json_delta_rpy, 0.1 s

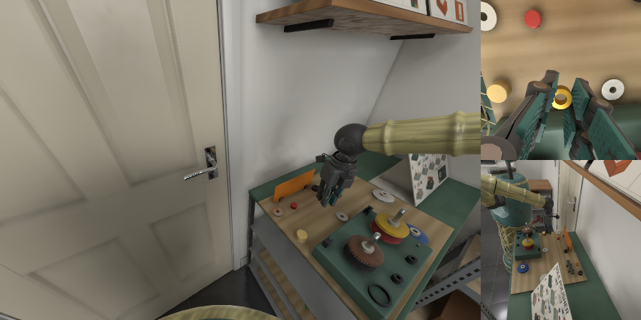R 621 5 136, 1 1 -100, 64 -77 0, 18. Camera 125 47 562, 70 45 -56, 54 -84 0

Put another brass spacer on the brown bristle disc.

{"arm": {"position": {"x": -13.7, "y": -13.6, "z": 13.9}, "grip": 0.00}}
